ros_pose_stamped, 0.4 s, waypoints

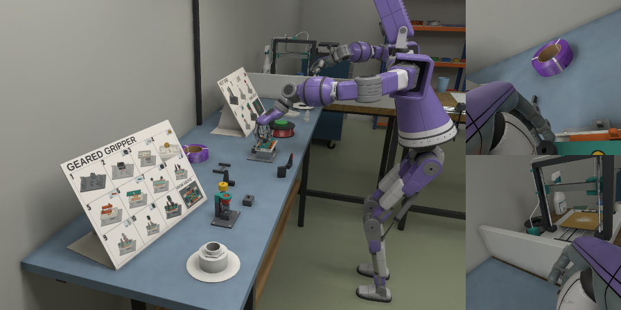R 497 -370 226, 66 24 -71, 34 -94 0, 30, tips 16 16 107, 16 78 108, 6 44 74, -10 40 66. L 573 451 94, 0 0 -100, -87 -50 0, 16, tips 15 -29 124, 24 -59 125, 6 -61 125, -10 -43 56. Base. Camera 240 1912 657, 28 -88 -39, -95 -31 0
right_pose: {position: {x: 0.4973, y: -0.3704, z: 0.2261}, orientation: {x: -0.910, y: -0.161, z: -0.376, w: 0.068}}
right_gripper: {position: 0.0297}
right_thumb: {thumb_x: 0.0157, thumb_y: 0.0162, thumb_z: 0.1068}
right_index: {index_x: 0.0160, index_y: 0.0778, index_z: 0.1077}
right_middle: {middle_x: 0.0064, middle_y: 0.0439, middle_z: 0.0740}
right_ring: {ring_x: -0.0098, ring_y: 0.0404, ring_z: 0.0658}
left_pose: {position: {x: 0.5727, y: 0.4511, z: 0.0936}, orientation: {x: -0.865, y: 0.501, z: 0.000, w: 0.001}}
left_gripper: {position: 0.0159}
left_thumb: {thumb_x: 0.0150, thumb_y: -0.0294, thumb_z: 0.1239}
left_index: {index_x: 0.0240, index_y: -0.0595, index_z: 0.1252}
left_middle: {middle_x: 0.0062, middle_y: -0.0613, middle_z: 0.1253}
left_ring: {ring_x: -0.0100, ring_y: -0.0431, ring_z: 0.0557}
base: {forward: 0.0000, left: 0.0000, turn_left: 0.000}

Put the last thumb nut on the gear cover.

right_pose: {position: {x: 0.4971, y: -0.3703, z: 0.2258}, orientation: {x: -0.910, y: -0.161, z: -0.376, w: 0.068}}
right_thumb: {thumb_x: 0.0156, thumb_y: 0.0159, thumb_z: 0.1066}
right_index: {index_x: 0.0157, index_y: 0.0783, index_z: 0.1070}
right_middle: {middle_x: 0.0065, middle_y: 0.0439, middle_z: 0.0742}
right_ring: {ring_x: -0.0098, ring_y: 0.0400, ring_z: 0.0651}
left_pose: {position: {x: 0.5742, y: 0.4513, z: 0.0903}, orientation: {x: -0.865, y: 0.501, z: 0.000, w: 0.008}}
left_gripper: {position: 0.0015}
left_thumb: {thumb_x: 0.0161, thumb_y: -0.0462, thumb_z: 0.1190}
left_index: {index_x: 0.0227, index_y: -0.0527, index_z: 0.1231}
left_middle: {middle_x: 0.0058, middle_y: -0.0523, middle_z: 0.1214}
left_ring: {ring_x: -0.0100, ring_y: -0.0432, ring_z: 0.0556}
base: {forward: 0.0001, left: 0.0001, turn_left: 0.000}
